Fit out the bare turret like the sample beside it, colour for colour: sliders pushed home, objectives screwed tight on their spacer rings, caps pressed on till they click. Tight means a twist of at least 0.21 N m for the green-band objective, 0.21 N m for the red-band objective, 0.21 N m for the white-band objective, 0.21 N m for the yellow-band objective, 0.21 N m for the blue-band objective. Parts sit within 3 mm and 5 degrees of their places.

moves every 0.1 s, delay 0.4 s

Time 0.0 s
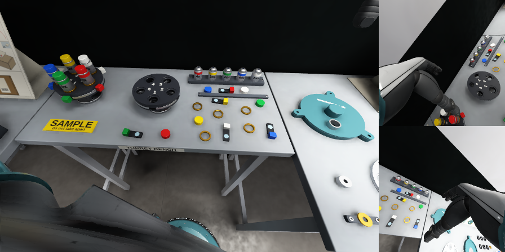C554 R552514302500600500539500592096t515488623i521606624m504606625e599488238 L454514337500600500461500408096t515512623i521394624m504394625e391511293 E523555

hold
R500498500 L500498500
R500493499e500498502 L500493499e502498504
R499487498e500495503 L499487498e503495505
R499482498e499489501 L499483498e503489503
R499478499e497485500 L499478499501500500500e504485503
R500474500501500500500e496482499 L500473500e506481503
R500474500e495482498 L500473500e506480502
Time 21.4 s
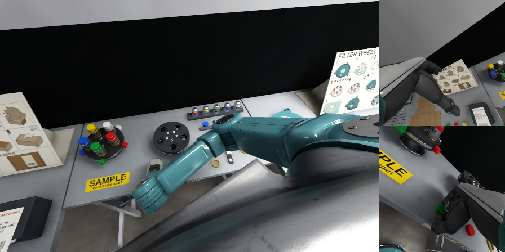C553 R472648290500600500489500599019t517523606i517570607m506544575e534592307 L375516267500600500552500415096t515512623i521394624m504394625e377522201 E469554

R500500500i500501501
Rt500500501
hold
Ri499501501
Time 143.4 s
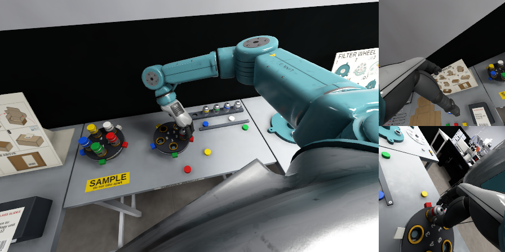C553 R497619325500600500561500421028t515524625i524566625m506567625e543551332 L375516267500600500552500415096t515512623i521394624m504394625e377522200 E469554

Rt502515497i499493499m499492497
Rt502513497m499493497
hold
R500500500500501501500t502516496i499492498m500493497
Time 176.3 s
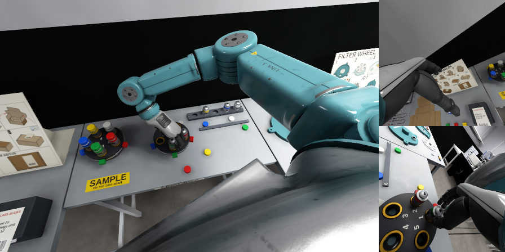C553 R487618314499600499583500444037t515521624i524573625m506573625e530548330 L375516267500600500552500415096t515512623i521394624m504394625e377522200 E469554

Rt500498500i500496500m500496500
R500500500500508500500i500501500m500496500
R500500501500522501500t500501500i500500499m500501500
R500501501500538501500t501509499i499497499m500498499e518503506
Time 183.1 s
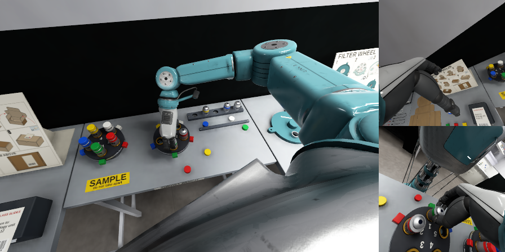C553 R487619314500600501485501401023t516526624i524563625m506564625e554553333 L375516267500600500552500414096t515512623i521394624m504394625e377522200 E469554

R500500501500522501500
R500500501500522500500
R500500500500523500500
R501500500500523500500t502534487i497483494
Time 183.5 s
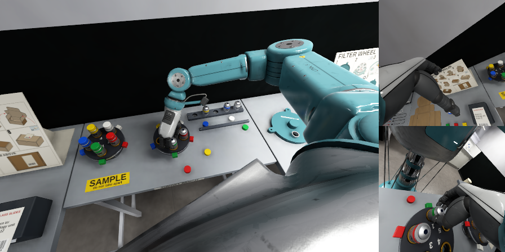C553 R487618314500600501449501414023t516526624i524563625m506564626e563552332 L375516267500600500552500415096t515512623i521394624m504394625e377522201 E469554

R501500501499523500500e514493497
R501500501499522500500
R501500501500522500500
R501500500500523500500
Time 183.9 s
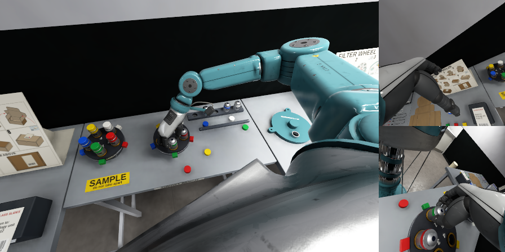C553 R487618314500600501426501432023t516526624i524563625m506564626e571551331 L375516267500600500552500414096t515512623i521394624m504394625e377522201 E469554

R501500501500523500500
R501500500500522500500
R501500500500522500500
R501500500500523499500
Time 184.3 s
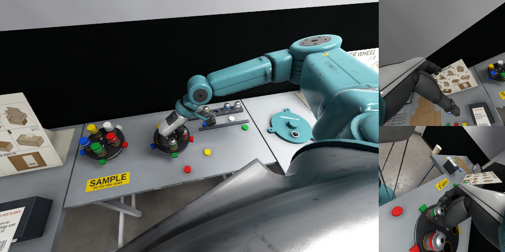C553 R487619314500600500406500465023t515526624i524563625m506564626e576549330 L375516267500600500552500415096t515512623i521394624m504394625e377522200 E469554

R502500500500523499500
R502500500501523500500
R501500501501523500500
R501500501500523500500m499479490
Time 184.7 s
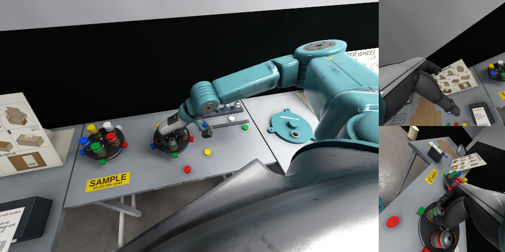C553 R486619314499600500400499497023t514526624i524563625m506565626e579551328 L375516267500600500552500415096t515512623i521394624m504394625e377522200 E469554

R502500501500523500500e491510500
R502500501500524499500
R502500501500524499500
R502500501501523499500
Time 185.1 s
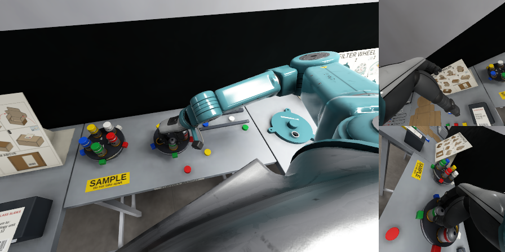C553 R486619314499600500405499531023t513526624i524563625m506565626e580557327 L375516267500600500552500414096t515512623i521394624m504394625e377522200 E469554

R502500501501523499500
R502500501500524499500
R502500501500524499500t508533487m502478489
R503500501500523499500e478511499
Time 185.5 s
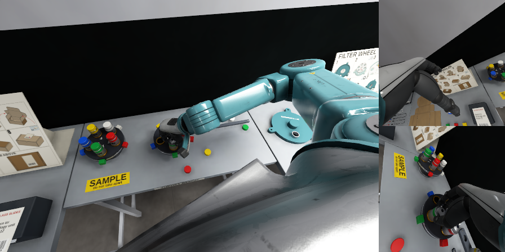C553 R486619314499600500418499557022t512527624i524563625m503565626e575562327 L375516267500600500552500414096t515512623i521394624m504394625e377522200 E469554

R503500500500518499500
R502500499500512499500
R502500499500509498500t512533487
R502500499500509498500
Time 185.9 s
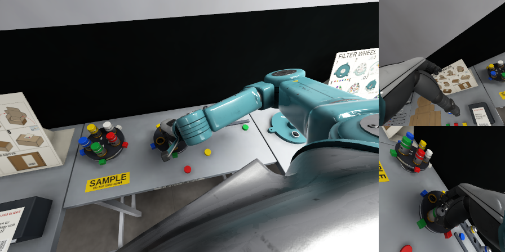C553 R486619314499600500442499581022t510527624i524563625m505565626e568568326 L375516267500600500552500415096t515512623i521394624m504394625e377522200 E469554

R502500499500509499500t515534487
R502500498500508499500
R502500498500505499500
Rt517534486m494476488
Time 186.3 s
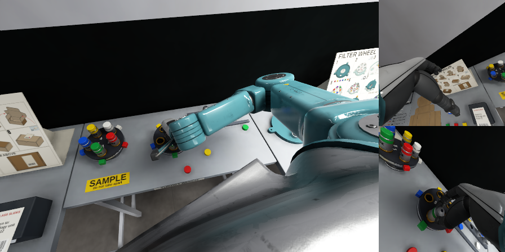C553 R486619314499600501460499592022t508527623i525562625m511565626e562571326 L375516267500600500552500414096t515512623i521394624m504394625e377522200 E469554

hold
Rt518534486i496483494
Rt515530489i497486495m493478489
R502499498t507513497i498494498m497491497
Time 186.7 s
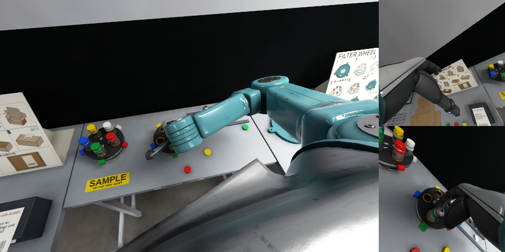C553 R486619314499600501468499595022t508527623i525562625m511566626e559573325 L375516267500600500552500415096t515512623i521394624m504394625e377522200 E469554

Rt499500500i500500499m501500500
R502498499t500499500i500501500m503501500
R501497499i500499500
R501491499t500499500i499499500m501499499
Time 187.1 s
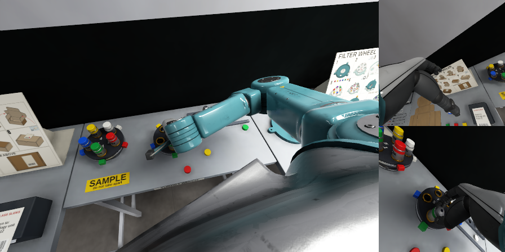C553 R486619314499600501468499595022t509527624i525563625m510566626e559573325 L375516267500600500552500415096t515512623i521394624m504394625e377522200 E469554

R501483499t500497500i499501500m501501499
R506475506500495499500t502492500i499508499m500508498
R511472516500488499500t504494500i500509500m498508499e527472509
R518479529499479499500t505497501i499507500m496505500
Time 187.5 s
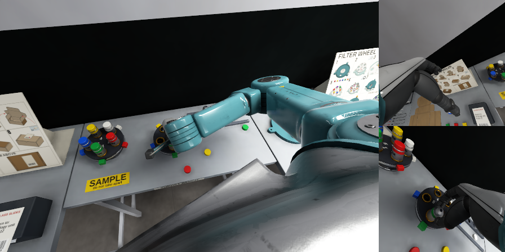C553 R487618314499600501469499595027t509525624i526566626m512568627e559572325 L375516267500600500552500415096t515512623i521394624m504394625e377522200 E469554

R525492538499472500500
R529502543500468500500t503501500m497500500
R529508543500467500500m498499500
R527511542500469501500t501500500
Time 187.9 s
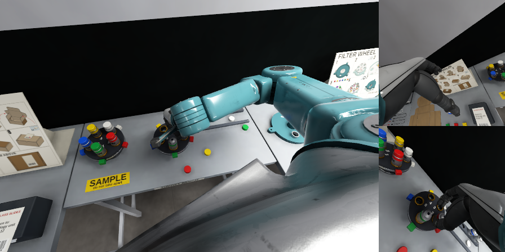C553 R490607319500600501457499590040t511519624i525572625m511575625e564566328 L375516267500600500552500414096t515512623i521394624m504394625e377522200 E469554

R525513540500471501500e525482487
R524514538500473500500
R523514535500475500500
R521515533500476501500
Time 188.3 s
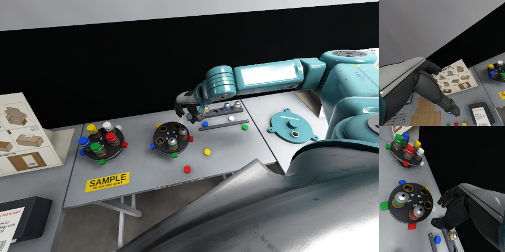C553 R501609336501600500421501561040t515520624i524574625m507575625e591553322 L375516267500600500552500414096t515512623i521394624m504394625e376522200 E469554

R521517533501475500500
R521519534501474500500
R520519531500476500500
R517517526500480500500
